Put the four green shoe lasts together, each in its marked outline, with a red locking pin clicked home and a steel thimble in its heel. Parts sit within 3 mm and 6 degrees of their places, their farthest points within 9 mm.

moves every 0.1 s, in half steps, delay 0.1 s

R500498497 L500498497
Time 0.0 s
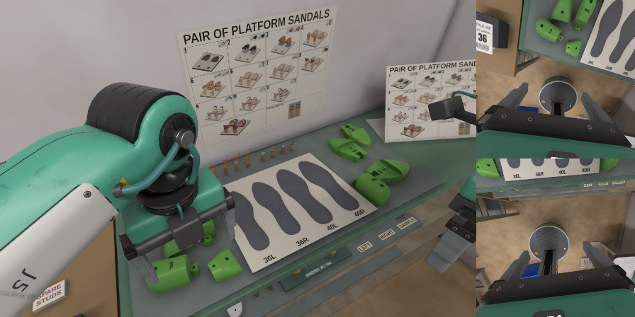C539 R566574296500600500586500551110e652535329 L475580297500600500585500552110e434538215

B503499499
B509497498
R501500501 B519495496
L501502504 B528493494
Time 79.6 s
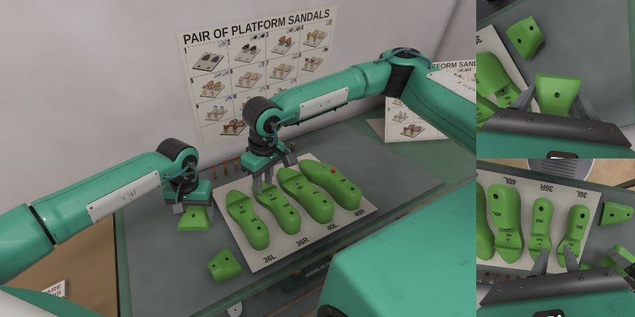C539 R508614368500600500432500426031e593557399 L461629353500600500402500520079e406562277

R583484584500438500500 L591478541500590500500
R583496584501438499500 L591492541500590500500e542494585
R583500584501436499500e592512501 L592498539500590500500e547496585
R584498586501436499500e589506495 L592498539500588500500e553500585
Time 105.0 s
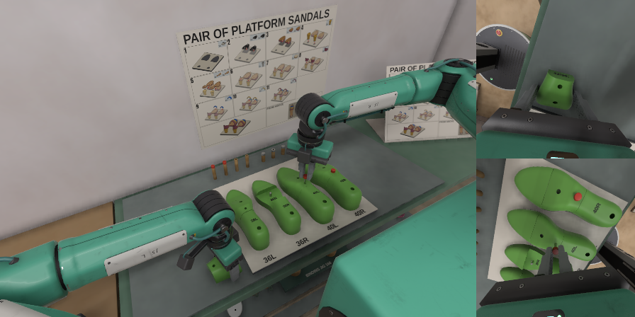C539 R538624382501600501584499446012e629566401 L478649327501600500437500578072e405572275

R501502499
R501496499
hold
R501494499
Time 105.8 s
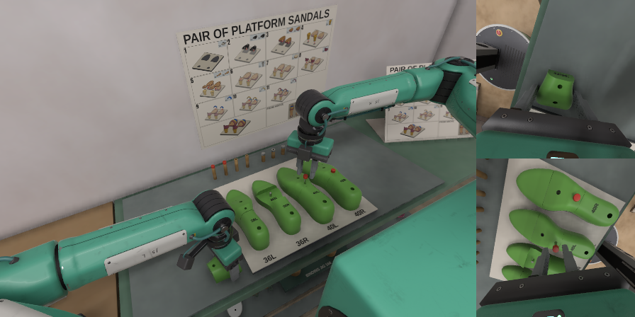C539 R538621382501600501584500446027e629565401 L478649327501600500437500578072e405572275

hold
R501502499
hold
R501504499
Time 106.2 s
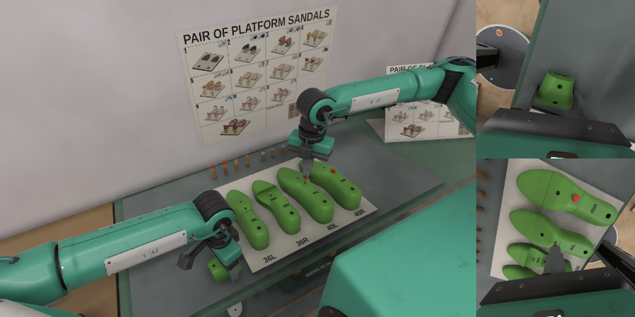C539 R539621382500600500584500446000e630565401 L478649327501600500437500578072e405572275

R501508499
R501516499
R501520499
R503530497
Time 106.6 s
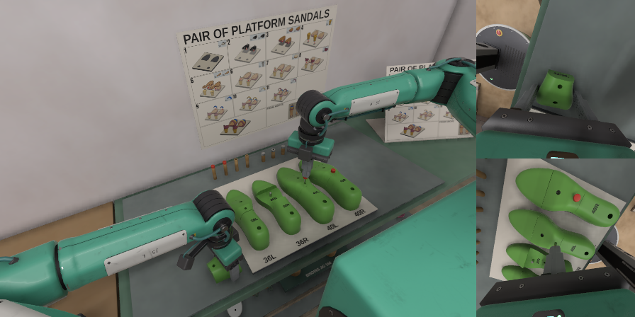C539 R539622382500600500584500446000e629566401 L478649327501600500437500578072e405572275

R503540497
R501546499
R501544499
R503540497
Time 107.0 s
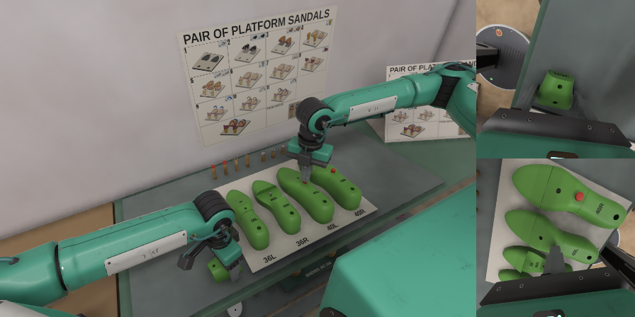C539 R539627382500600500584500446000e629569401 L478649327501600500437500578072e405572275

R503530497
hold
hold
R503516497 L501482501
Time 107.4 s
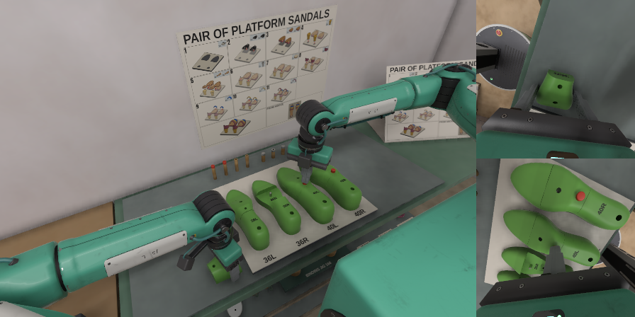C539 R539628382500600501584500446000e629570401 L478649327501600500437500578072e405572275

R501502499 L501464501
R503488500500498500500e500488500 L503438503500498500500e500490497
R501476507501496501500e501488499 L510418507500492500500e503462506
R502476526501488501500 L526414528500474500500
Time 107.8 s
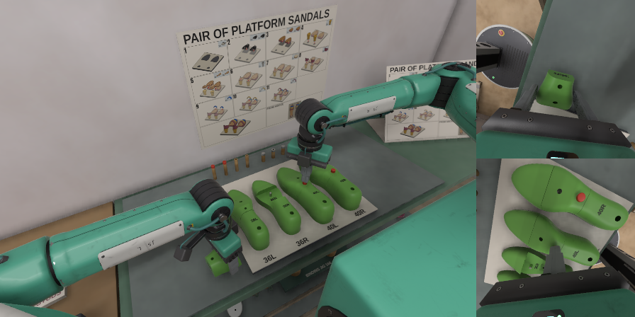C539 R539627383501600500585500447000e629569401 L478639328501600500436501577072e405570274

R506490552499476501533 L542424553500454500500
R506500585499464501500e514500498 L560452581499436501500
R506502605500454500500e507496499 L571476598500422500500
R507500615501450499500 L575492602500416500500
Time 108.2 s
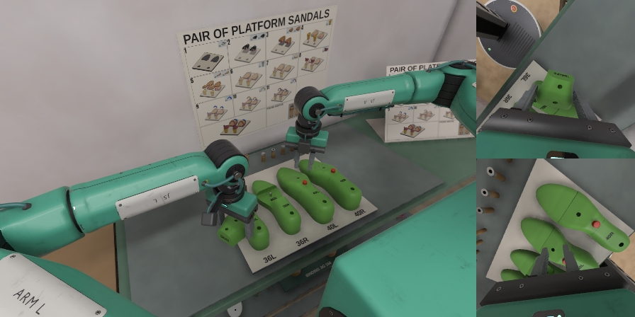C539 R539625397500600500594500466033e632568401 L488626342500600499411500546072e410561288

R507498615503450500500 L575498600500414500500
R507498615501448501500 L575500600503414500500
R506498616501448501500 L572500597503418500500e576500588
R504498615503448500500 L563500584503430500500e572494573
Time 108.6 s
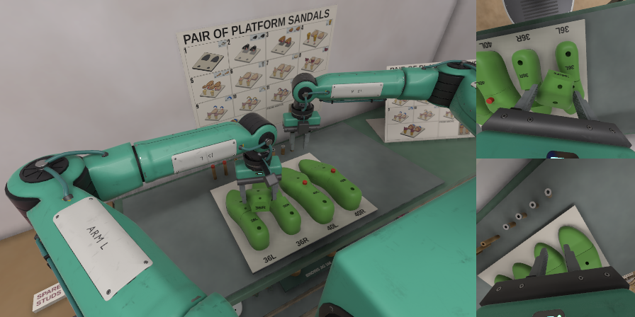C539 R540625423500600499600500504033e632568401 L504625365500600499401500483072e425560313

R503498608503452500500 L548500565503444500500e554500551
R502500589503460500500 L526498539503466500500e536504532
R501510565501470499500 L511502514500484500500
R499532534501482499500 L501512501
